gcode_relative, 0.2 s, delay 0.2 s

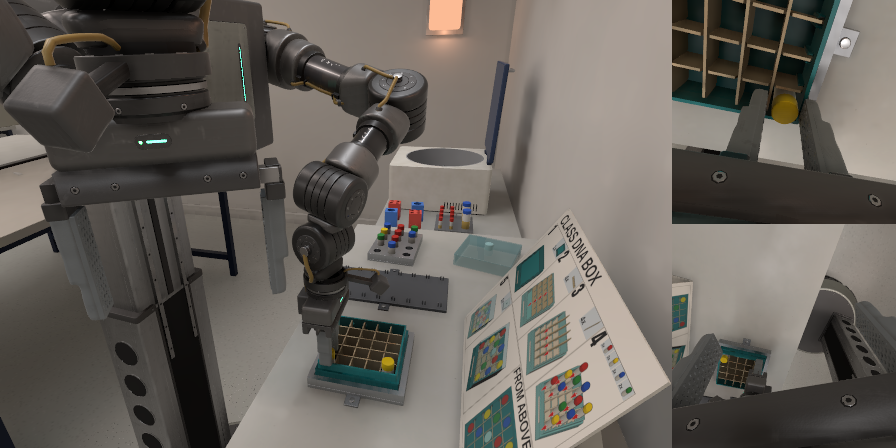R 380 -400 1240, 0 0 -100, -84 -55 0, 110. L 351 -87 920, 0 0 -100, 8 -100 0, 28. Base. Camera 567 -594 1391, -33 86 -39, 94 35 -3

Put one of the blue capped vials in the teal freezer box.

T2 G91 G1 X-0.1 Y-0.2 Z10.7
